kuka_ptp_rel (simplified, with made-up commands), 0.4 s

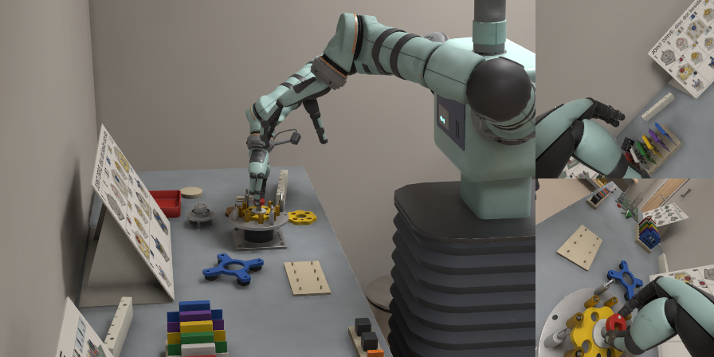R joints 52 74 -68 101 119 -46 -34, 447 -253 107, 0 0 -100, 36 93 0, 12, tips 13 22 105, 12 56 106, 6 37 57. L joints 100 88 -70 126 110 -91 91, 437 239 405, 0 0 -100, -100 0 0, 81, tips 13 10 103, 18 -89 104, 3 -90 105. Torso joints 307. Base. Camera 646 1688 859, -11 -94 -34, -99 11 0

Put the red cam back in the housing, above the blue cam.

R: PTP_REL {A1 -0.83, A2 -0.66, A3 -0.17, A4 -0.56, A5 -1.30, A6 1.27, A7 -0.02}
R: GRIP(0.0)
